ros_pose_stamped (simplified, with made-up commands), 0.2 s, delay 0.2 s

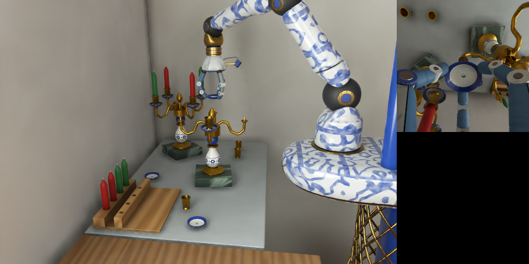R 490 -185 1102, -1 5 -100, 36 93 4, 51, tips 0 -32 146, 29 17 146, -30 17 146. Base. Camera 258 1178 1395, 21 -93 -30, -98 -21 -3
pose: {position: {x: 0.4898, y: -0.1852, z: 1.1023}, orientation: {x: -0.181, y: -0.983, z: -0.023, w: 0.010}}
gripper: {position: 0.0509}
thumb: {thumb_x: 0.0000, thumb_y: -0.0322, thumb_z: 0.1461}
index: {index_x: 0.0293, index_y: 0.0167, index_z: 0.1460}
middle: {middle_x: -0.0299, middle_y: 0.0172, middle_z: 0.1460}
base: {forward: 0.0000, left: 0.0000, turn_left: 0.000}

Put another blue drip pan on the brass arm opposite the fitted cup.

pose: {position: {x: 0.4892, y: -0.1837, z: 1.0696}, orientation: {x: -0.182, y: -0.983, z: -0.021, w: 0.013}}
gripper: {position: 0.0365}
thumb: {thumb_x: 0.0000, thumb_y: -0.0230, thumb_z: 0.1436}
index: {index_x: 0.0176, index_y: 0.0102, index_z: 0.1420}
middle: {middle_x: -0.0185, middle_y: 0.0106, middle_z: 0.1420}
base: {forward: 0.0001, left: 0.0001, turn_left: 0.000}
